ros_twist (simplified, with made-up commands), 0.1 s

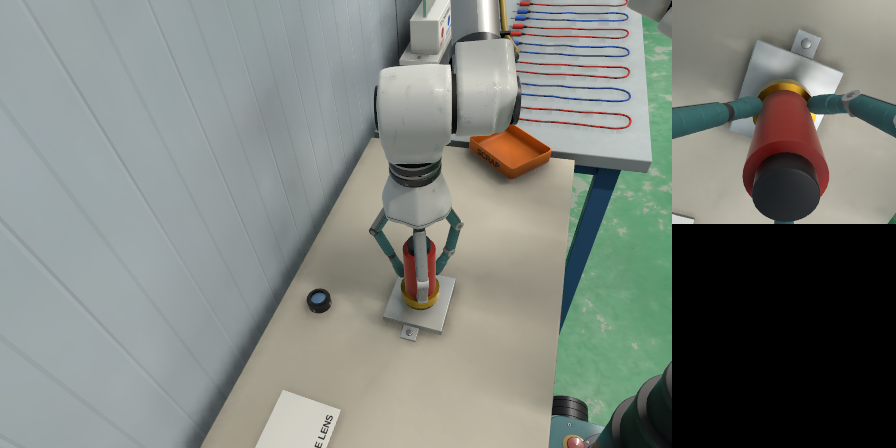R 400 -37 61, 0 0 -100, -97 24 0, 44, tips 0 -27 199, 25 14 199, -26 15 199. Camera 308 371 614, 32 -63 -71, -94 -31 -15

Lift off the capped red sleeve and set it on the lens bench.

twist: {linear: {x: 0.000, y: 0.000, z: 0.000}, angular: {x: 0.00, y: 0.00, z: 0.00}}
gripper: {position: 0.039}
thumb: {thumb_x: 0.000, thumb_y: -0.039, thumb_z: 0.002}
index: {index_x: 0.000, index_y: 0.000, index_z: 0.000}
middle: {middle_x: 0.018, middle_y: -0.012, middle_z: 0.005}
